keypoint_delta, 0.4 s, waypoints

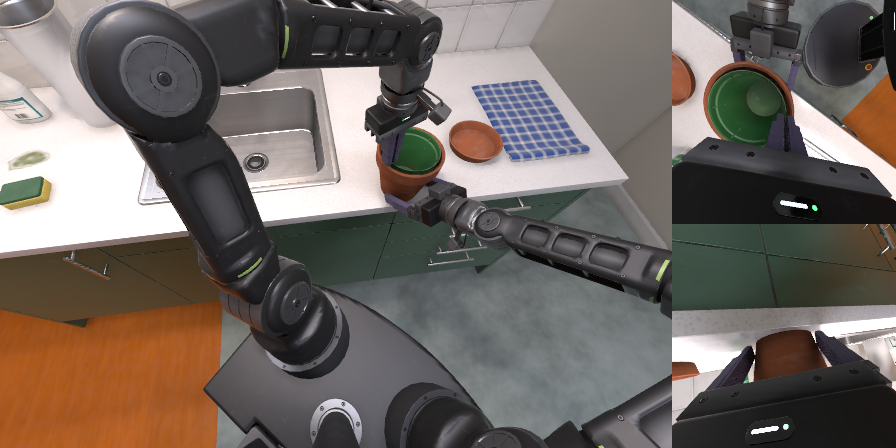R 183 631 444, -45 52 72, -85 0 -53, 103. L 117 498 435, 5 100 3, -86 6 -51, 5. Camera 1562, 0 88 48, 100 0 0

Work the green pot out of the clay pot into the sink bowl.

R502501501490501492512502508 L499494499501500501493501496
